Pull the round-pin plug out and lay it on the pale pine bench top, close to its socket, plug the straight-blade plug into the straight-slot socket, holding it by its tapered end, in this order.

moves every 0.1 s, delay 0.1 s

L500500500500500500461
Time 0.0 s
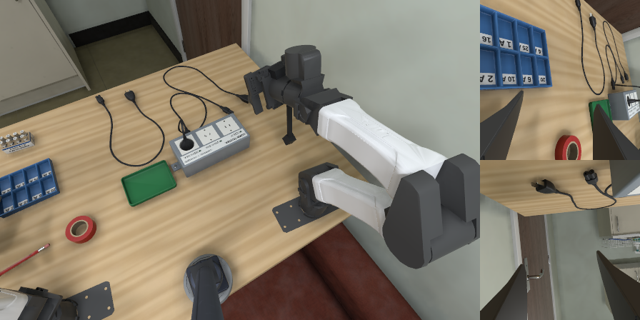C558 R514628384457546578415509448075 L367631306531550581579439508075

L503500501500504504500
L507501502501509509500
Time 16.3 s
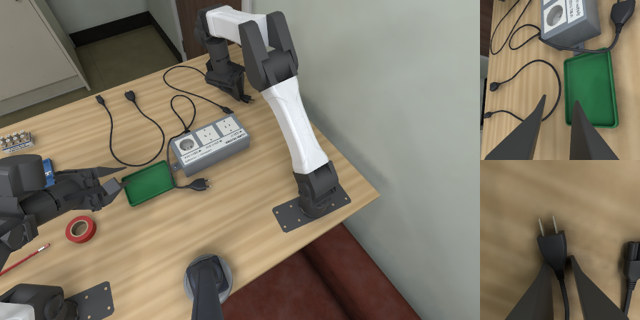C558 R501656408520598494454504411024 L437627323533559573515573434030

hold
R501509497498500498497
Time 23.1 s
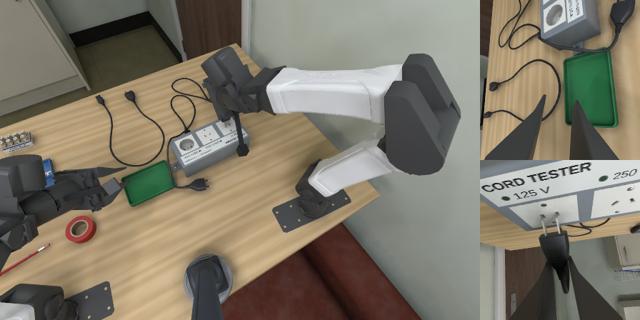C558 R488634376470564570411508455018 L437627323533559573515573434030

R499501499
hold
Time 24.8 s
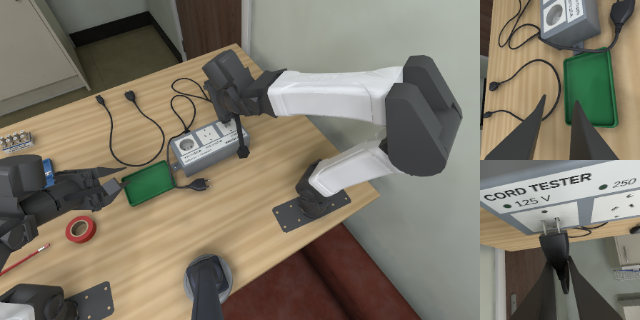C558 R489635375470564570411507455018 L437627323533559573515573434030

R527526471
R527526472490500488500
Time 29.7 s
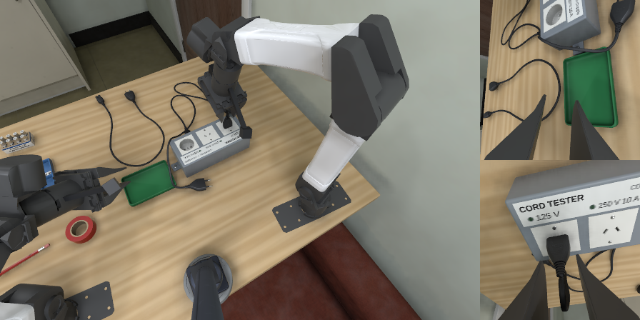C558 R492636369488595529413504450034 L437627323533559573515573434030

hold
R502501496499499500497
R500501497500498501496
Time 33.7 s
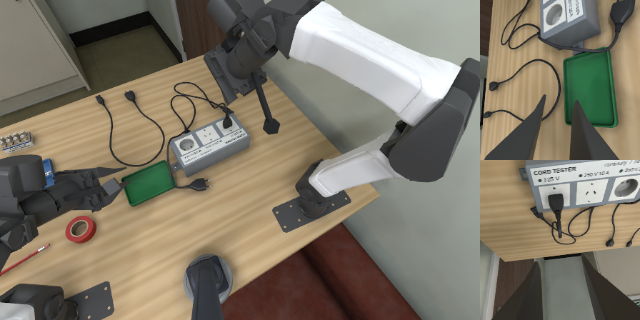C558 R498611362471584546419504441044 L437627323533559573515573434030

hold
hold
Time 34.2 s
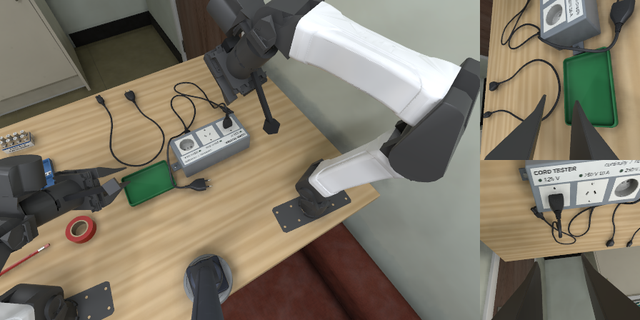C558 R498611362471584546419504441044 L437627323533559573515573434030

done
